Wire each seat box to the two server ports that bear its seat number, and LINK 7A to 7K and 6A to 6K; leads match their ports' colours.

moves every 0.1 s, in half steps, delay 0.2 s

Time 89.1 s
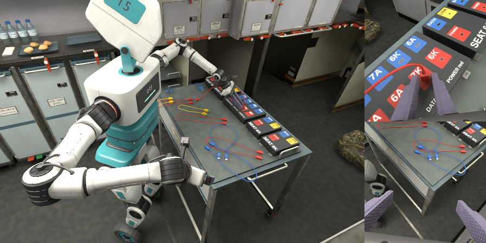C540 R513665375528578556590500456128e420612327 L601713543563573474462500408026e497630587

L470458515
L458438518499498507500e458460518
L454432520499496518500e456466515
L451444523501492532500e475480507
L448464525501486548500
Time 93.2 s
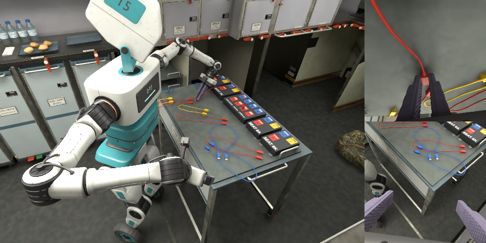C540 R513665375528578556590500456128e420612327 L529723580455584469557500418015e496630587

L505402502498500496500
L520402511498506481500e455460513
L537414521499510463500
L552450530499516448500
L565484535501520436500
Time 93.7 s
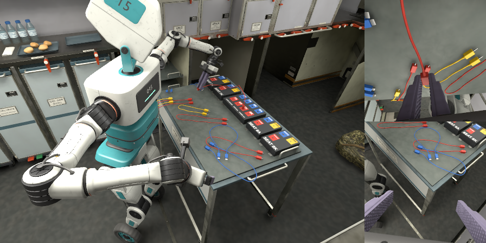C540 R513665375528578556590500456128e420612327 L533699582464588470554494416015e487620590

L571498537504520433500
L571500539507520431500
L571500539512522432500e434498505
L569500538513522431500
L569502538516520432500
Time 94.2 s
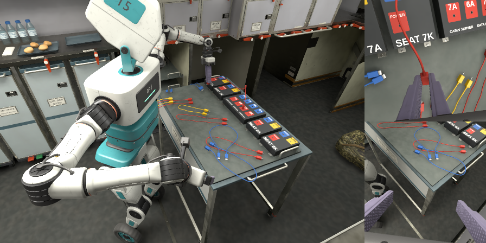C540 R513665375528578556590500456128e420612327 L551695592516596477526473407015e471611592

L569502538520518435500
L565508535522516436500
L560514533523514438500
L547522528521510447500
L533528521518506462500
